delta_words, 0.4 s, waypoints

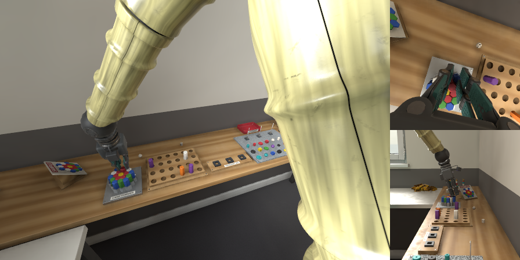R -291 423 429, -9 96 28, 95 0 32, 17. Camera 512, 0 53 85, 100 0 0

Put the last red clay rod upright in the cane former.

R down 1 tipaway 0 open 15
